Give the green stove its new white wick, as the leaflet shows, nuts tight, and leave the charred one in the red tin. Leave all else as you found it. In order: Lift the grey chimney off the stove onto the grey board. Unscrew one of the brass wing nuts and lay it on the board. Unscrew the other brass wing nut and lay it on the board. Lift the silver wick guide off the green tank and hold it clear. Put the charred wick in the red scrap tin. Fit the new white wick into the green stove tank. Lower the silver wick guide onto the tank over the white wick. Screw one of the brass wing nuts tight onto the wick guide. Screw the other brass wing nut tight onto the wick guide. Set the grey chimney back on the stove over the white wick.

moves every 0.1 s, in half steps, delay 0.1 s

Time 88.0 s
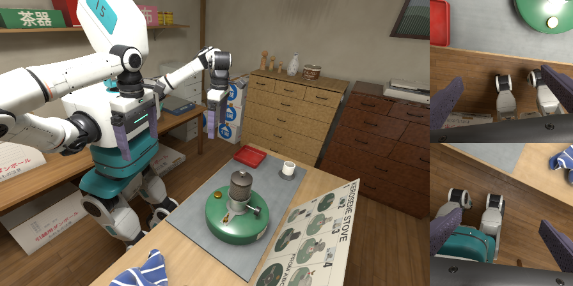C533 R443597384500600500466500406128e401542323 L504605432500600500467500406128e492549505

hold
R500494500 L500494500
R500480500e500482500 L500480500e500482500
R500464500e500464500 L500464500e500464500
R500456500e500456500 L500456500e500456500
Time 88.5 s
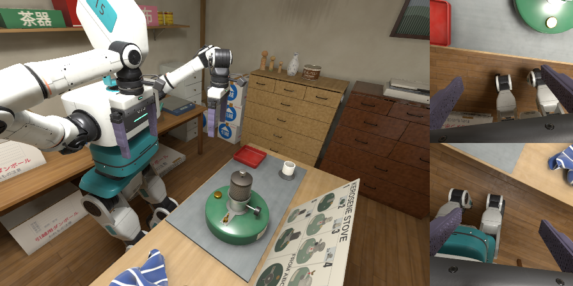C533 R443593384500600500466500406128e401538323 L504600432500600500467500406128e492545505

R500458500e500458500 L500458500e500458500
R500464500e500460498 L500464500e500460500
R500480500e500474498 L500480500e502474500
hold
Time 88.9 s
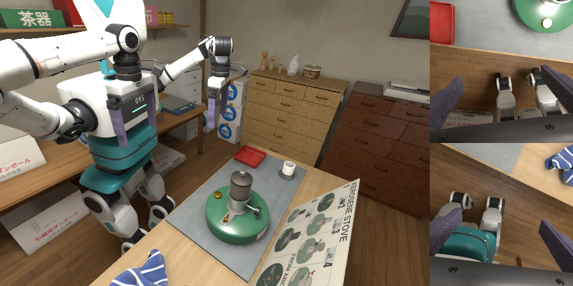C533 R443585384500600500466500406128e401530323 L504593432500600500467500406128e492537505

hold
hold
hold
B500500501
B500500506
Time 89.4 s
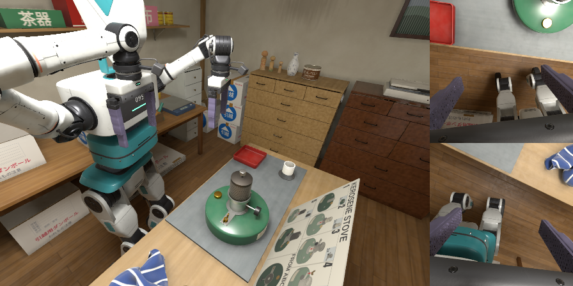C533 R443586384500600500466500406128e401530323 L504593432500600500467500406128e492537505

B500500515
B500500525
B500500535
L500500502 B500500544
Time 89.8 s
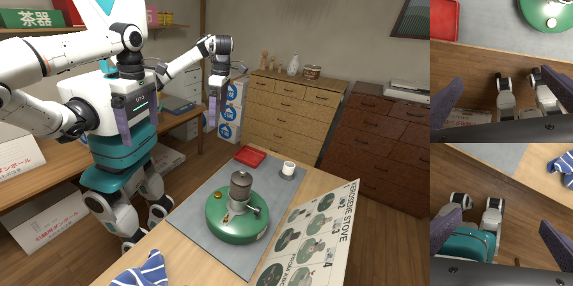C533 R446586387500600500472500404128e409530324 L504593438500600500472500404128e487537512

B500500553
R500500502 L500500502 B500500560
B500500566
L500500502 B500500571
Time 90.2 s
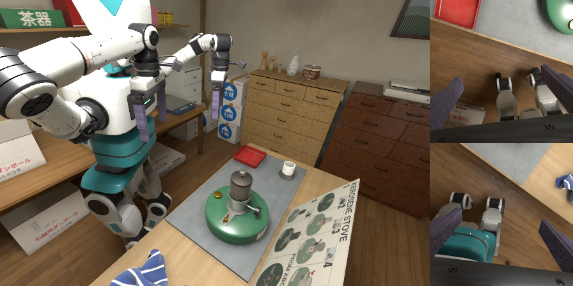C533 R454586395500600500486500401128e425530327 L504593454500600500486500401128e478537524

B500500575
B500500578
B500500579
B500500579
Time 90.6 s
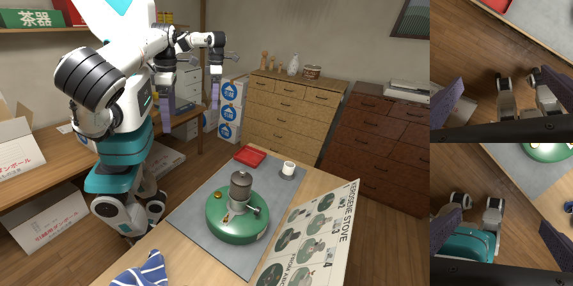C533 R463586410500600500508500400128e450530336 L499593479500600500509500400128e457537541

B500500578
B500500576
B500500572
B500500566
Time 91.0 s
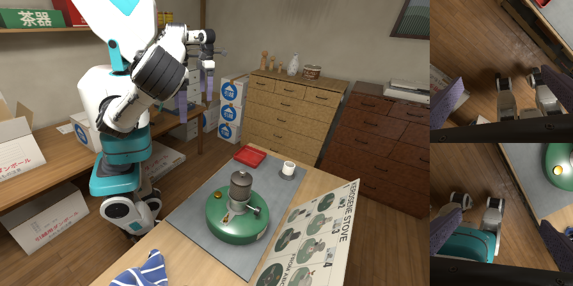C533 R469586427500600500532500405128e474530353 L487593503500600500532500405128e432537553

R500500500 B500500560
B500500553
B500500545
B500500536
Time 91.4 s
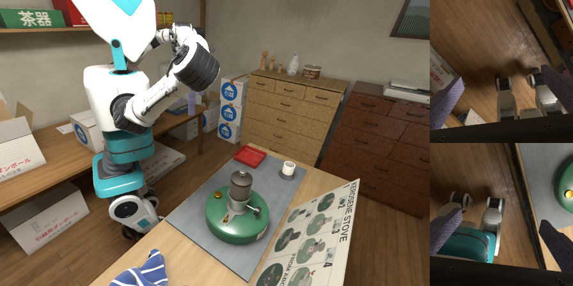C533 R471586443500600500551500414128e492530372 L473593520500600500551500414128e407537558

L502498498 B500500526
B500500516
R500500498 L502500498
hold
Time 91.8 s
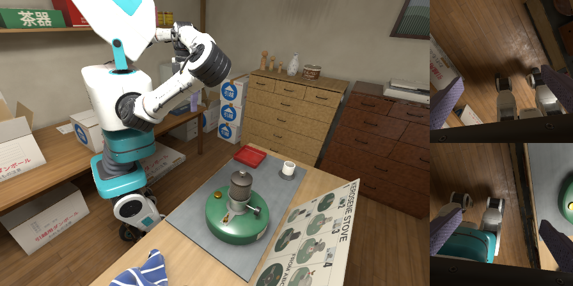C533 R471586448500600500557500417128e496530378 L468593526500600500557500418128e401537559

hold
hold
hold
B501500500
B509500499
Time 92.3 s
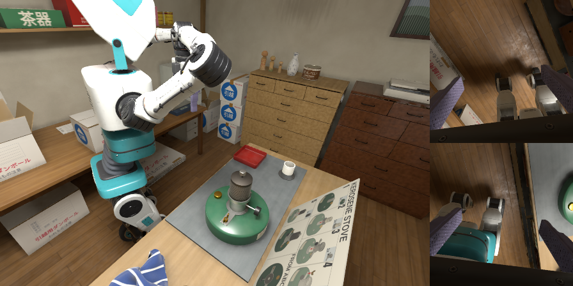C533 R471586448500600500556500417128e496530378 L468593525500600500557500418128e402537559

B523500497
B538500496
B549500494
B554500494
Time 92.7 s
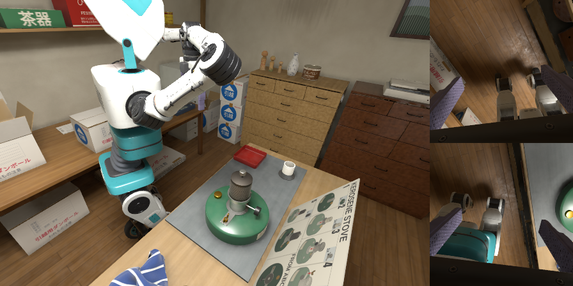C533 R483586455500600500555500417128e507530385 L481593533500600500556500417128e415537567

B553499494
B547499494
B536500495
B521500497
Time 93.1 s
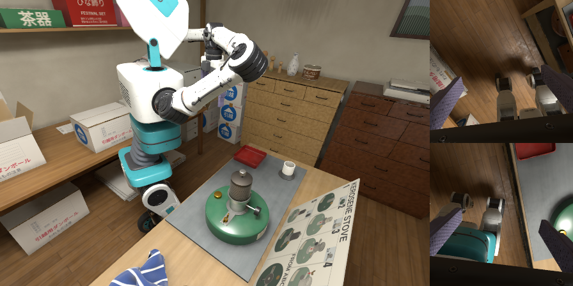C533 R499586464500600500554500416128e520530392 L499593542500600500554500416128e431537576

B507500498
B499500494
B498500487
B499500478
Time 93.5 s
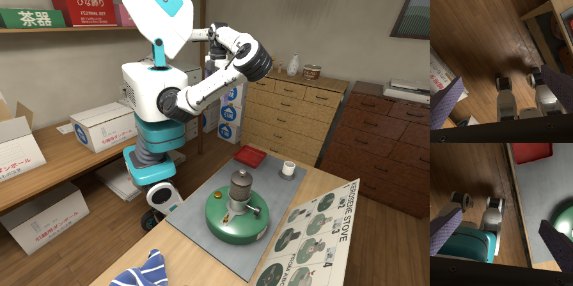C533 R501586465500600500553500415128e524530394 L502593542500600500553500415128e437537579

B500500469
L502500498 B501500461
B501500455
R500500498 B501500448
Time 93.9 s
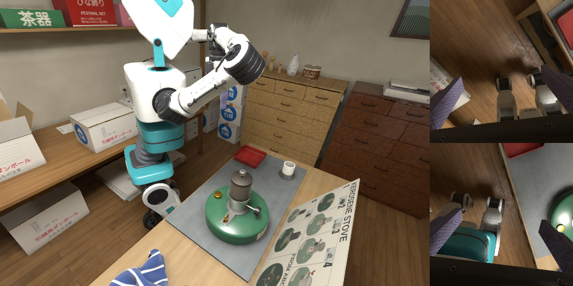C533 R501586456500600500542500409128e514530382 L512593532500600500542500409128e452537576

B500500442
B500500436
B500500431
B500500427
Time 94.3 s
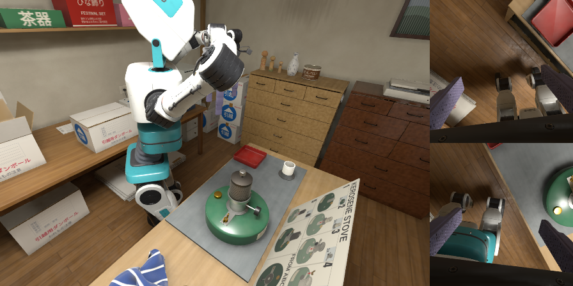C533 R499586443500600500527500404128e502530371 L522593517500600500527500404128e467537571

B500500424
L500500498 B500500421
B500500419
B500500419
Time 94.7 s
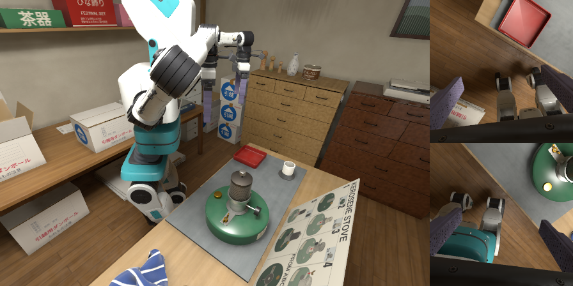C533 R491586424500600500500500400128e472530352 L533593490500600500500500400128e497537554

B500500419
B500500419
B500500421
B500500423
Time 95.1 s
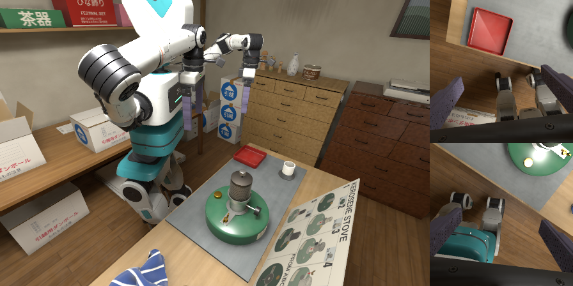C533 R481586411500600500478500402128e450530346 L536593466500600500479500402128e512537540

B500500427
B500500431
B500500436
B500500441
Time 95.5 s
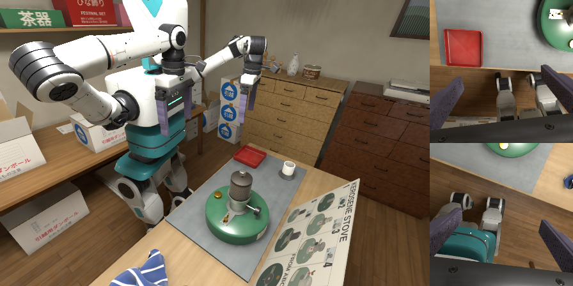C533 R466586399500600500455500411128e417530343 L533593439500600500456500410128e530537513

R500500500 B500500447
L500500502 B500500454
B500500462
L502500502 B500500469
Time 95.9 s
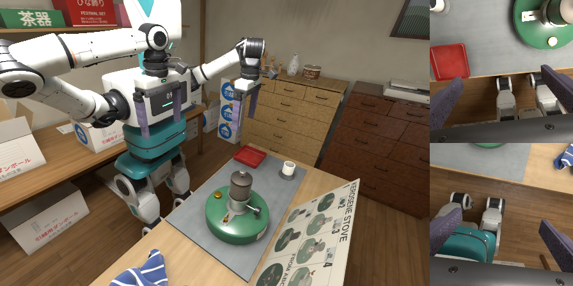C533 R457586394500600500444500417128e403530345 L529593425500600500444500417128e535537501

B500500477
B500500485
R502500500 B500500493
hold
